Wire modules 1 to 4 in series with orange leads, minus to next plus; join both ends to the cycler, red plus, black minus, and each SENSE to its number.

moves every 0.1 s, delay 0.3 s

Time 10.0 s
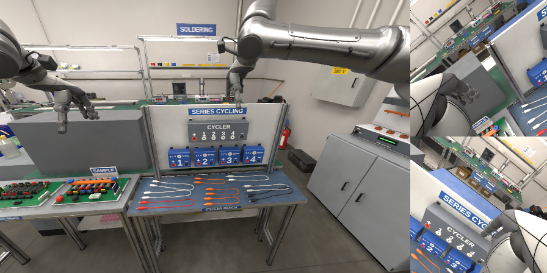C526 R526526377500600500492500600074t509490633i517612634m507547580r489543572e603500306 L403536351500600500508500400104t509510633i525388635m506387635r489387631e357533267

hold
hold
hold
hold
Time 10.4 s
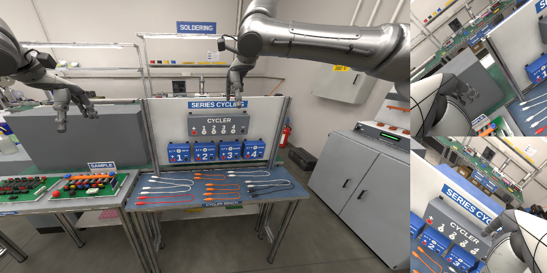C526 R526525378500600500492500600074t509490633i517612634m507547580r489543572e602499306 L403535351500600500508500400104t509510633i525388635m506387635r489387631e357533268

hold
hold
hold
Rt500502501i499498501 L501501497500501499500
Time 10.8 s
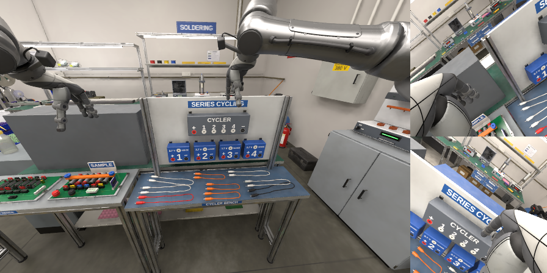C526 R526524378500600500492500600074t509490633i517612634m507547580r489543572e602499306 L403535351500600500508500400104t509510633i525388635m506387635r489387631e357533268

Rt501506501i500491502 L496515490500505495500
R501499498t502509501i500487502 L489530483499509491500
Rt502510500i500487500 L485538478499511489500
Rt501507500i500490498 L485540476499511488500
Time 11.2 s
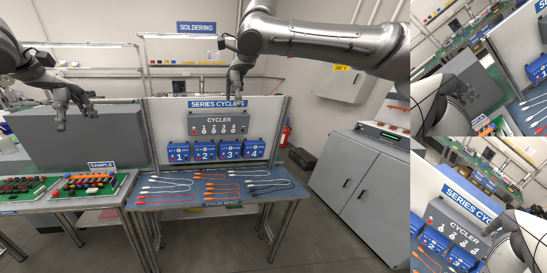C526 R526524378500600500492500600073t509491633i516612634m507547580r489543572e602499306 L403536350502600500506500400104t509510633i525388635m507387635r489387631e355534264

Ri500491495 L486541476499511487500
Rt501502498i500491492 L487541476499512487500
Rt501506499i500491490 L487539478499512488500
Rt502509496i500491493 L488534481499510490500
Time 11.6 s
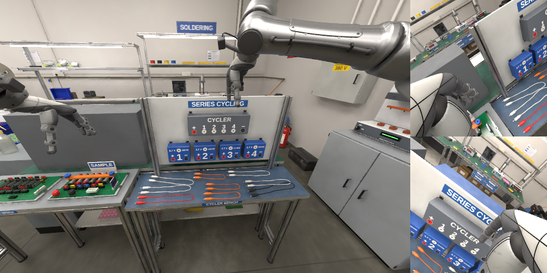C526 R526524377500600500492500600053t511502635i516596635m507547580r489543572e602499306 L398551343515599497492498400104t509510633i525388635m507387635r489387631e350535246

Rt502510493i500491496 L493520488499505494500
Rt503510490i501490499
Rt502509492i501489500
Rt502510495i501495500
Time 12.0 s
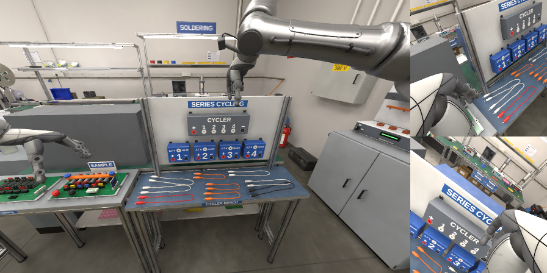C526 R527524378500600500492500600041t512508633i517583624m507547580r489543572e602499306 L393567334531595491474500403104t509510633i525388635m506387635r489387631e351527228

Rt501508498i500496500
Rt501507500i500498500
R502499498t501505500 L501499498
R502499497 L501498497
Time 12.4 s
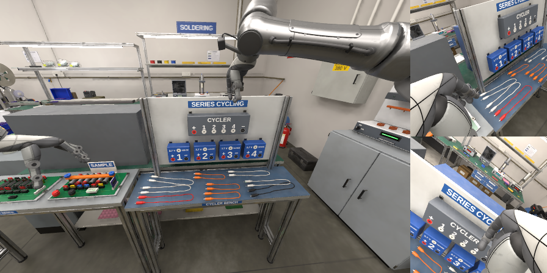C526 R526524378500600500492500600023t515521622i518572624m507547580r489543572e602499306 L393569333533594491474500404104t509510633i525388635m506387635r489387631e351526227

Rt501504500
Rt500502500i501497499r500500499
R501499499t500507499i501492497m500500498r500501497
Rt500502500i500499500m500500501r500501500
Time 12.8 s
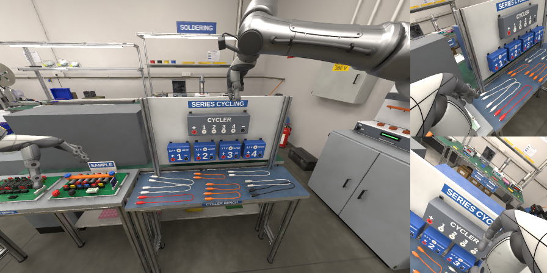C526 R527524377500600500492500600014t516528622i518570624m507547580r489543572e602499306 L393569332533594491474499404104t509510633i525388635m506387635r489387631e352525226

Ri499502501m500500501r500500501
R501500501501499499500
R501502505503497498500i500502500
R500504509505496496500
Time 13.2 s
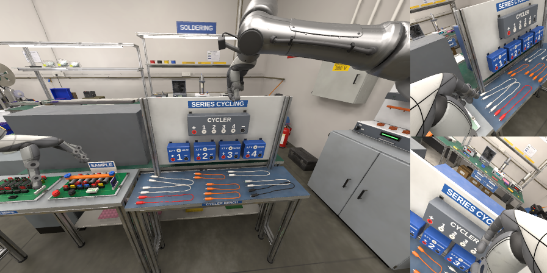C526 R527524377500600500492500600007t517533622i519565622m507547579r489544570e602499306 L393569332533594490474499404104t509510633i525388635m506387635r489387631e352525226

R499505514507494494500
R498507518509491493500
R497509521510489491500
R495510523512487488500e493507510
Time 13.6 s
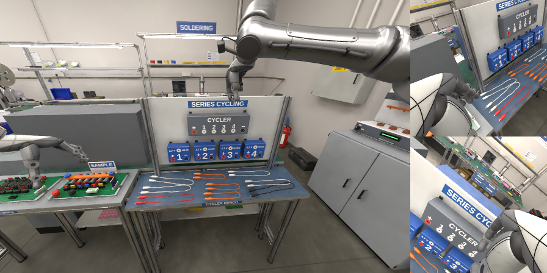C526 R526525380504600504488497599010t517532622i518570623m507547580r489543571e602500307 L393569332533594490474499404104t509510633i525388635m506387635r489387631e352525226

R492511525514485485500e492508510
R490513525516482483500
R487516526517479480500
R483517525518477477500
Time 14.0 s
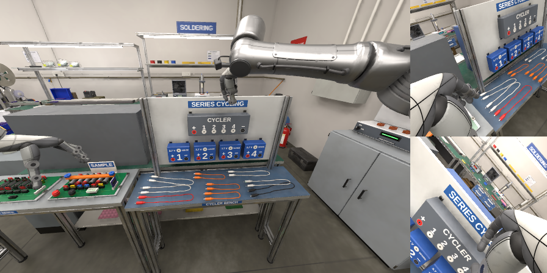C526 R525529390516597520471485595010t517532622i518570623m507547580r489543571e600503310 L393569332533594490474499404104t509510633i525388635m506387635r489387631e352525226

R478520522520474473500
R472523517521472470500
R467524512522469468500
R465523508524468467500
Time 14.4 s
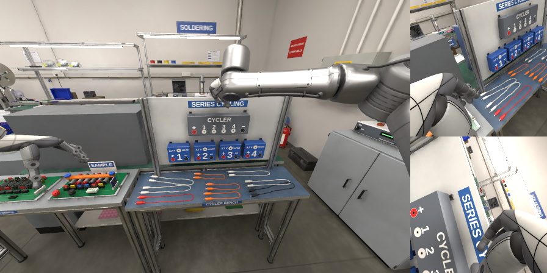C526 R518536405535577554434479572010t517532622i518570623m507547580r489543571e595510317 L393569332533594490474499404104t509510633i525388635m506387635r489387631e352525226

R465518504526468466500
R467512501529469466500e496526512
R468506497532471466500e499529511
R471503493534472466500e500530510
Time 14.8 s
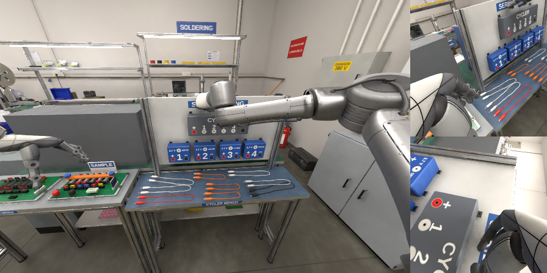C526 R503544411529534589405503530010t517532622i518570623m507547580r489543571e592518323 L393569332533594490474499404104t509510633i525388635m506387635r489387631e352525226

R472509490536473464500e501531509
R472522486538475462500i499506502e501531508
R473536484539477460500i498510503e501531507
R478541480540477459500i499506501e503530505
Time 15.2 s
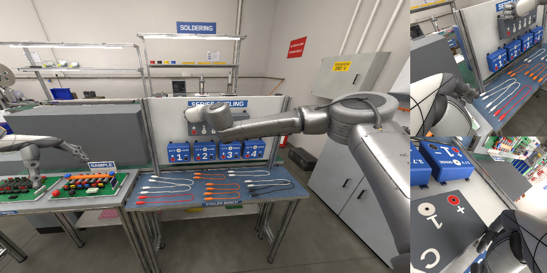C526 R489542411497486599408540503008t517532622i519565622m507547580r489543571e592526326 L393569332533594491474500404104t509510633i525388635m506387635r489387631e351525227

R484545473541477458500i500501500e505529503
R490554471540478458500i500498499
R495564473538479459500
R500573478536479459500i500498500
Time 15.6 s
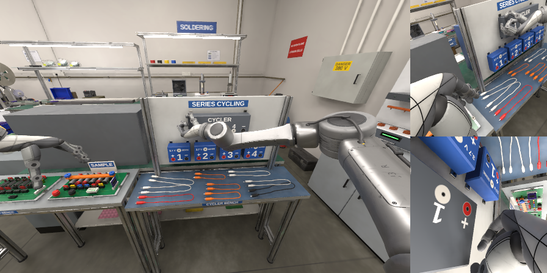C526 R474556400439453563450585515011t517532622i518572624m507547580r489543571e594541328 L393569332533594490474499404104t509510633i525388635m506387635r489387631e352525225

R503575479532479460500
R505568477527479463500e497518502
R506558477523481466500e495512502 Le498504503
R509551483520484468500e493507503
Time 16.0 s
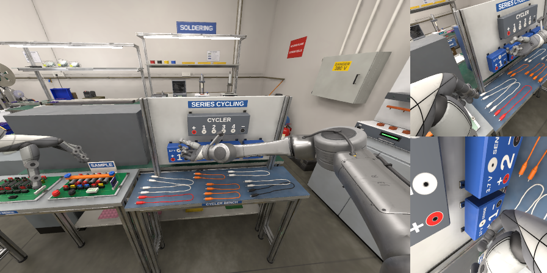C526 R470582389405475520489585552011t517532622i518570624m507547580r489543571e594549329 L393569332533594491474500404104t509510633i525388635m506387635r489387631e352525226

R513545491519487469500e492504503
R518541498519489471500e492502503
R521535505519491473500e492501503
R522528510519492475500e491500504
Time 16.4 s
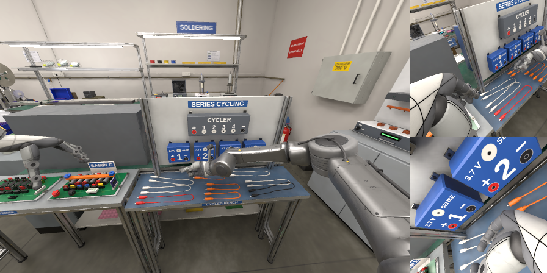C526 R473612380404525492509560580010t517532622i518570624m507547580r489543571e592554330 L393569332533594490474499404104t509510633i525388635m506387635r489387631e352525226

R521522514518494478500e491499503
R520516516516495480500e492500503
R518511517515497483500
R516507516514498485500
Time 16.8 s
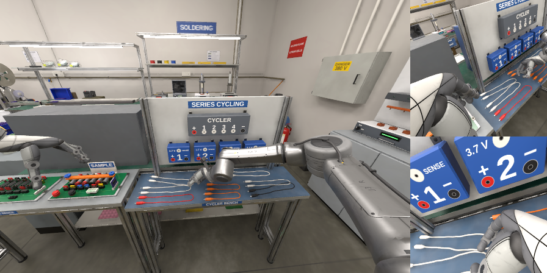C526 R482630382423563492514529595010t517532622i518570624m507547580r489543571e590555331 L393569332533594490474499404104t509510633i525388635m506387635r489387631e352525226

R513503514512498487500
R511501512510498490500
R509500510508499492500
R507499507506500494500
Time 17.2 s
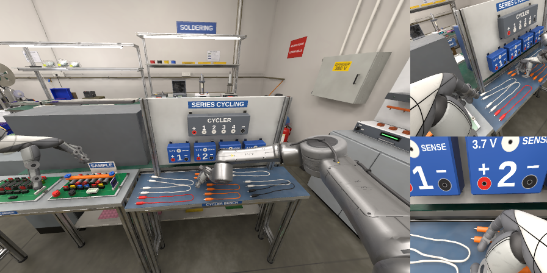C526 R491637390443582505513503599010t517532622i518570624m507547580r489543571e587555331 L393569332533594490474499404104t509510633i525388635m506387635r489387631e352525226

R504499504504500497500
R502499501
hold
hold
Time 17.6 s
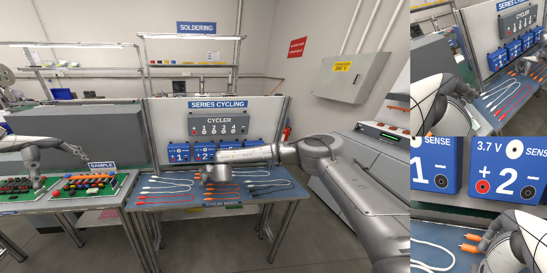C526 R496638395454587514510489599010t517532622i518570624m507547580r489543571e586554332 L393569332533594490474499404104t509510633i525388635m506387635r489387631e352525226

R494503507501502500500
R488507514501504499500
R489509514498503500500
R494506509495501501500
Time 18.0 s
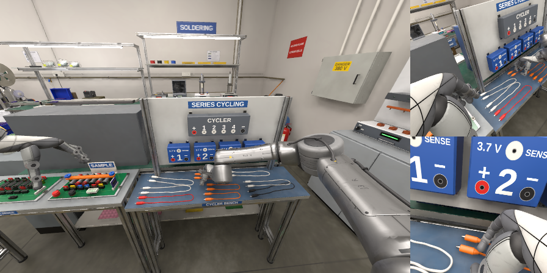C526 R496638396454588516511488599010t517532622i518570624m507547580r489543571e586554332 L393569332533594490474499404104t509510633i525388635m506387635r489387631e352525226

R498504501492500501500
R501503494491500502500
R501504494
R501505496498500500500
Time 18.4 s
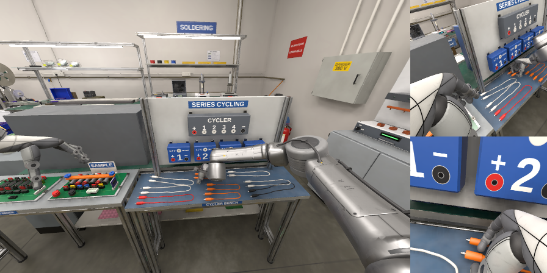C526 R491642401455589511514495599010t517532622i518570624m507547580r489543571e578556334 L393569332533594490474499404104t509510633i525388635m506387635r489387631e352525226

hold
R501503498
hold
hold
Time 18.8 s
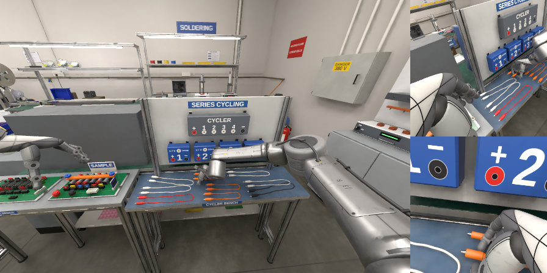C526 R491643400454589507514500599010t517532622i518570624m507547580r489543571e577557334 L393569332533594491474500404104t509510633i525388635m506387635r489387631e352525226

Rt500503500i500497500
Rt501504500i501495500
hold
R501503499t500504501i500496501
Ri500496501
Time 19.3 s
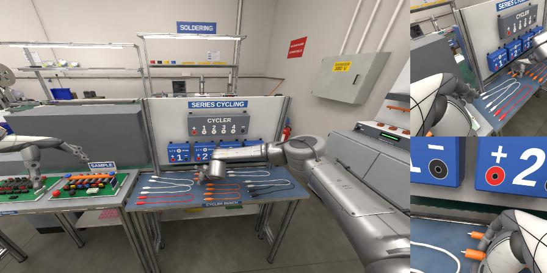C526 R491643400454589507514500599010t517532622i518569623m507547580r489543571e577557334 L393569332533594490474499404104t509510633i525388635m506387635r489387631e352526226

Rt501503501i500496501
Rt500502499i500497498
R501503498t501509496i502491495m500500497r500500497
R501500498500500501500t501515494i502486492
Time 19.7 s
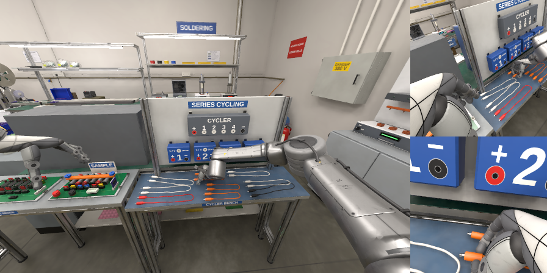C526 R491643400454589507514500599002t517537622i519564624m507547580r489543571e577557334 L393569332533594491474500404104t509510633i525388635m506387635r489387631e352526226

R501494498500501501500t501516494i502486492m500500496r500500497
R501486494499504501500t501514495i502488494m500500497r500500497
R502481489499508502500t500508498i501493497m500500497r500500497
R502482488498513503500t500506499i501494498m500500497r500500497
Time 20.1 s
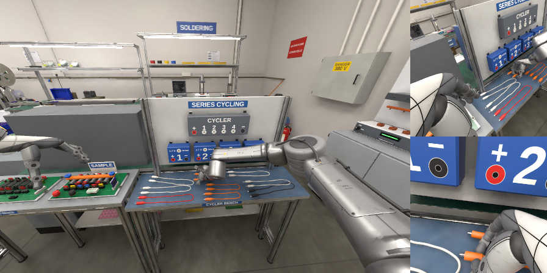C526 R491643399453588506514500599000t518538621i519562622m507547578r489543569e578556334 L393569332533594490474499404104t509510633i525388635m506387635r489387631e352526226

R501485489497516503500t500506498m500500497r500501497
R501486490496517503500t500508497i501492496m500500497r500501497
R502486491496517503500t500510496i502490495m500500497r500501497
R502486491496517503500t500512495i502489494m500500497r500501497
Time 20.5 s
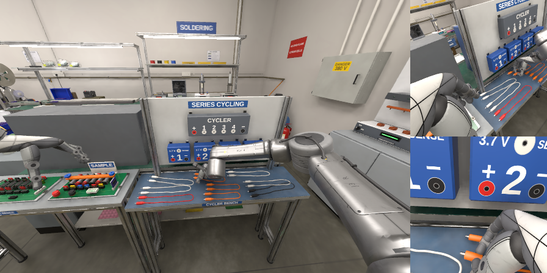C526 R492636396452587511529504596000t518539622i519562623m507547574r489544565e580553334 L393569332533594491474500404104t509510633i525388635m506387635r489387631e352525226

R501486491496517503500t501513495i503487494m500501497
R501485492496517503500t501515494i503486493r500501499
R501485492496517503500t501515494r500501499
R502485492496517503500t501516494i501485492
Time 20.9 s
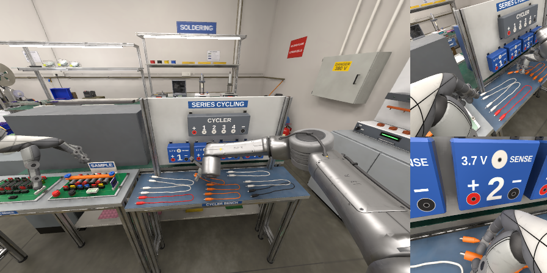C526 R492631393451585518549510586000t518539622i519562622m507547570r489545562e579551334 L393569332533594490474499404104t509510633i525388635m506387635r489387631e352525226

R502485493496517503500t501516494
R502484494496517503500t501516493
R501484494496517502500t501517493
R501484494496517503500t501517493
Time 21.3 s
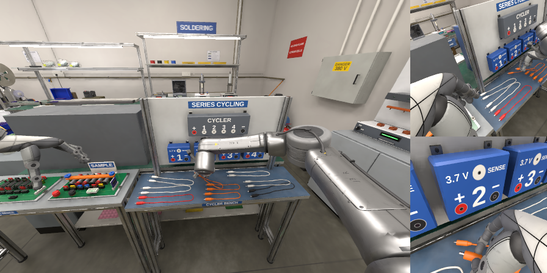C526 R493625390453584526569518570000t518539622i521561623m507548568r489546560e576548334 L393569332533594490474499404104t509510633i525388635m506387635r489387631e352525226

R501485496496517503500t501517493
R502484499497518503500t501514494i502487493m500501499
R502484500497517503500t501516493i503485492
R501487505496517503500t501516493
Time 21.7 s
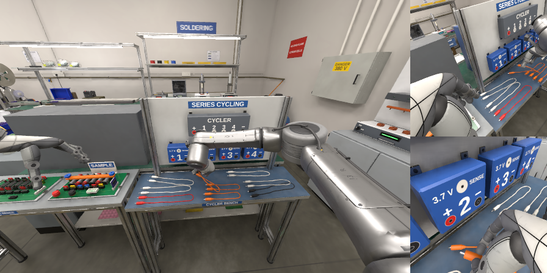C526 R493617388457584534585526545000t518539622i519562623m507548568r489546560e571545335 L393569332533594490474499404104t509510633i525388635m506387635r489387631e352525226

R500490510496517503500t501516493
R499494513497515503500t501516493
R499497514498512502500t501516493
R500499508499506501500t502516493
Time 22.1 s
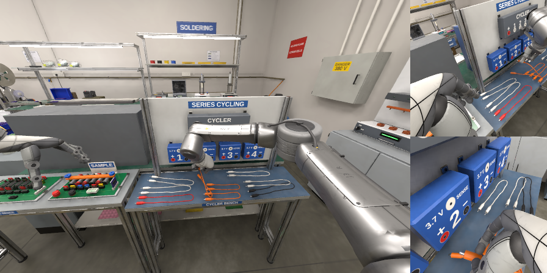C526 R494612390463584540593531520000t518540622i522562623m507549567r489546560e565544335 L393569332533594490474499404104t509510633i525388635m506387635r489387631e352525226

R501499502t502516493
Rt502514494i500487493
Rt501509497i498491496r500501500
Rt501507497i498493497
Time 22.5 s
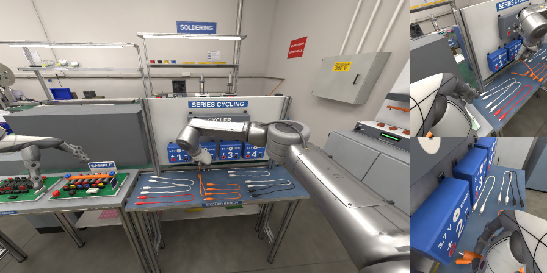C526 R493611394467585542594534505000t518540622i522562623m507549567r489546560e561545335 L393569332533594490474499404104t509510633i525388635m506387635r489387631e352525226

hold
Ri501494497
hold
hold
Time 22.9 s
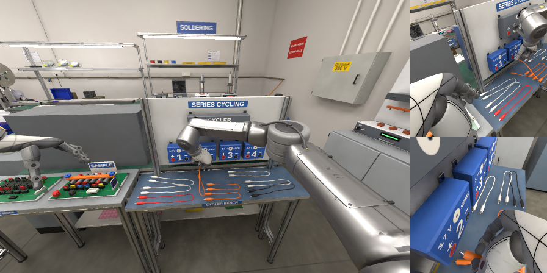C526 R493611395467584542594534506000t518539622i519562623m507549567r489547560e561545335 L393569332533594490474499404104t509510633i525388635m506387635r489387631e352525226

R501499500
R501499503t502511496i502490496
R500499507t502511495i502490495
R500499507t502512495i502489495
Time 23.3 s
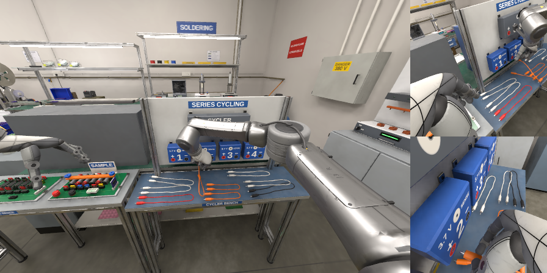C526 R493611395467584542594534506000t518539622i519562623m507549567r489547560e561545335 L393569332533594490474499404104t509510633i525388635m506387635r489387631e352525226

R501498505t502513495
R501498503499500500500
R501498502
R502498502498499500500t502515494i502486493
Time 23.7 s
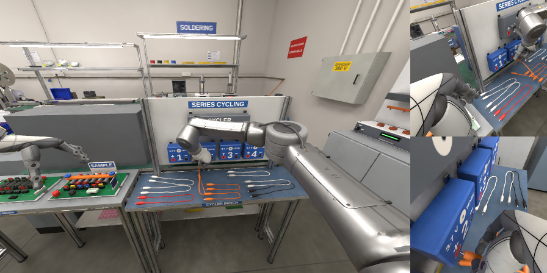C526 R493611397467584542594534506000t518539622i520562624m507549567r489547560e559546335 L393569332533594490474499404104t509510633i525388635m506387635r489387631e352525226

R502498502498499500500t502518492i502483491
R502498503498499500500t503520491i503481490
R501498503498499500500t503522489i502479487
R500498502t503523488i500475483
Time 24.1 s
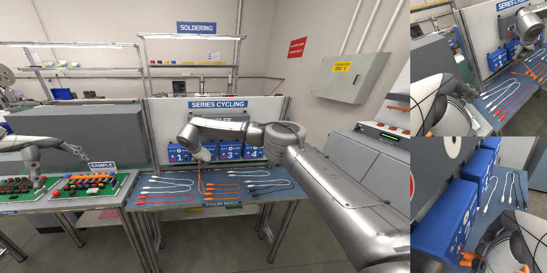C526 R493610398467585540594534506000t518539622i520562624m507549567r489547560e558546336 L393569332533594491474500404104t509510633i525388635m506387635r489387631e352525226

R500499501499500500500t503519491i503479486
R501499500t501515494i503486492
R501499500t501517493i503484490
Rt499497503i499502503m500498513r500496511
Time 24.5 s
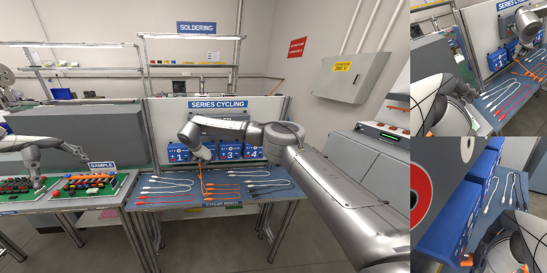C526 R493610399466587537594534506000t519546620i520556621m507549567r489547560e558546335 L393569332533594490474499404104t509510633i525388635m506387635r489387631e352526226

R501499500t500500503i500499503
Rt499498501i499501501
Rt501511495i502488493m500500501r500500501
Rt502514494i503486492m500500497r500500497
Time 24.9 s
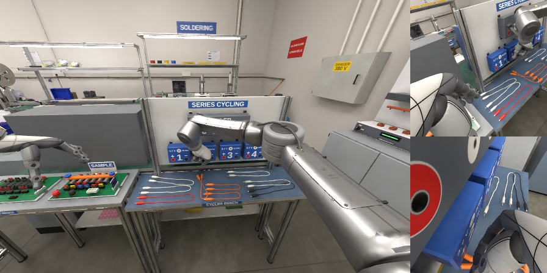C526 R493610400466587536594534505000t519546620i520556622m507548570r489546562e557546335 L393569332533594490474499404104t509510633i525388635m506387635r489387631e352525226

R500504498501495498500t501510496i502490494
R499512496503489494500t500498499i500502498m499500500r500501500
R499516494504485492500t498488500i499512500m499500502r500500503
R499516494504484492500t497485501i498515501
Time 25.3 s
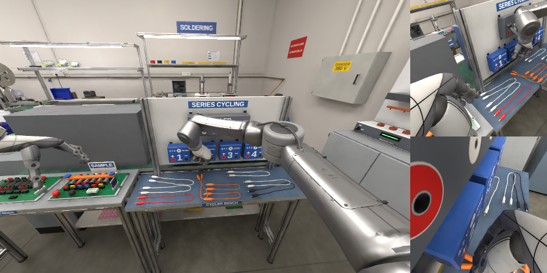C526 R493610400466587536594534506000t519546621i520556623m507547577r489543569e557546335 L393569332533594490474499404104t509510633i525388635m506387635r489387631e352525226

R499516494504484492500t498488501m500500502
R498517494505484492500t499495501i499505501
R498517495505485492500
R499516495504485492500
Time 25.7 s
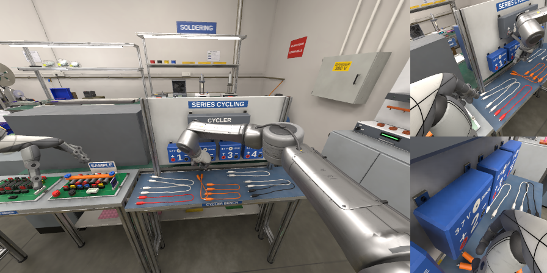C526 R492617398468589534594523526004t517536621i519566623m506547579r489543571e558547335 L393569332533594490474499404104t509510633i525388635m506387635r489387631e352525226

R498516494504484492500
R498516494504484492500
R499516495504485492500
R499516495504485492500t500501500
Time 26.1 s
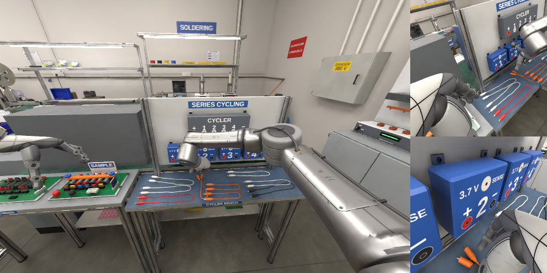C526 R491625396472590533587509549012t516531622i518571624m507547580r489543571e558548335 L393569332533594490474499404104t509510633i525388635m506387635r489387631e352525226

R498517494504485492500
R498517495504487493500
R501515505503491495500
R506512519502497497500
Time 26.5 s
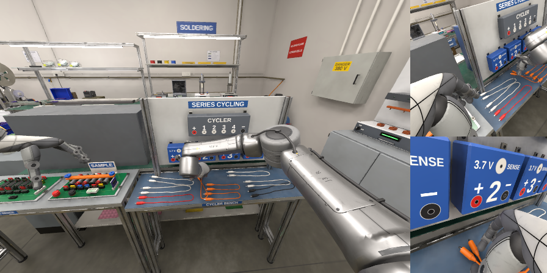C526 R490633394476592532571494571012t516531622i518571624m507547580r489543571e557550336 L393569332533594490474499404104t509510633i525388635m506387635r489387631e352525226

R507508522500500500500
R506506517497500504500
R502504508494500506500
R496504501493500507500
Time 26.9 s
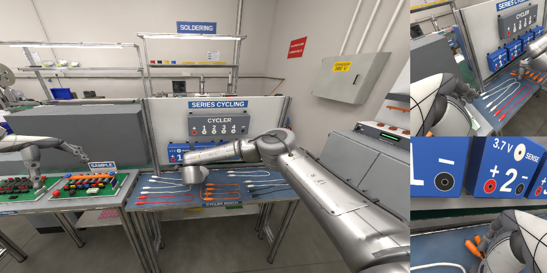C526 R491639397479592533562487577011t517532622i518571624m507547580r489543571e556553336 L393569332533594491474500404104t509510633i525388635m506387635r489387631e352525226

R493503497496504506500
R493503496500510503500
R490503495502514502500i500499500
R486503493503515502500
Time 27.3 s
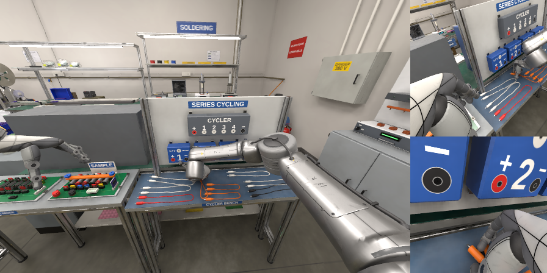C526 R490642402472593525563497578011t517532622i518571624m507547580r489543571e558556336 L393569332533594491474499404104t509510633i525388635m506387635r489387631e352525226

R485501491503515502500
R484500490503514501500
R486500490503514501500t500497501
R490500492503515501500t499496501
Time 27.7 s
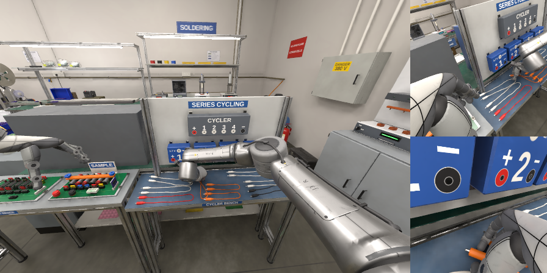C526 R486643400474591532576499565009t517534622i518571624m507547580r489543571e550559335 L393569332533594490474499404104t509510633i525388635m506387635r489387631e352525226

R496495495503515501500
R503488498503514501500i500499500
R511485500504514501500
R518485501504515502500t500501500
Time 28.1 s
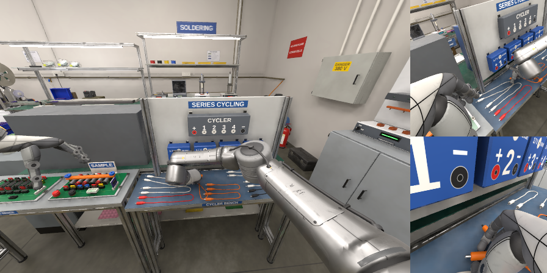C526 R480643397480589541588498547009t517534622i518571624m507547580r489543571e539562333 L393569332533594490474499404104t509510633i525388635m506387635r489387631e352526226

R523488502503515502500
R526492503503514501500
R525496503503514501500
R522499502503514501500
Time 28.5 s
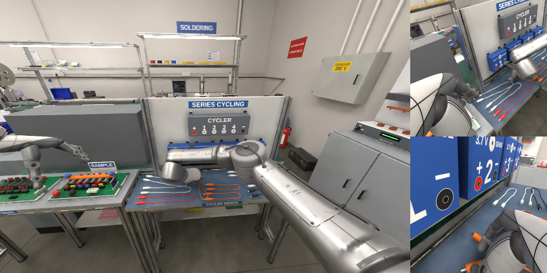C526 R486637398488586549597499524011t516531622i518570624m507547580r489543571e538560333 L393569332533594490474499404104t509510633i525388635m506387635r489387631e352525226

R515499500502510501500
R507499499
hold
hold
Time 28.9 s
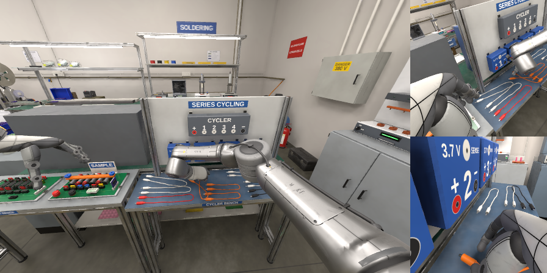C526 R495636399497584554600500506011t517531622i518570624m507547580r489543571e539561333 L393569332533594490474499404104t509510633i525388635m506387635r489387631e352525226

R495499496500506499500
R490501494500510499500
R493507501500507500500
R500512510
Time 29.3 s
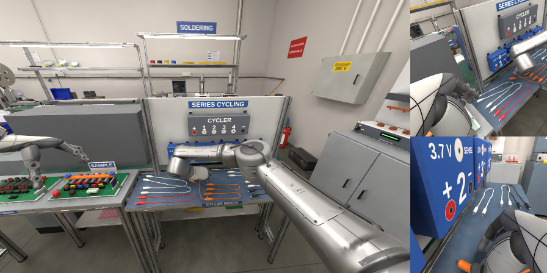C526 R497636399498584555600500502011t517531622i518570624m507547580r489543571e540561333 L393569332533594490474499404104t509510633i525388635m506387635r489387631e352525226

R503513511
R503511507
R502509503
R501507501500500500500
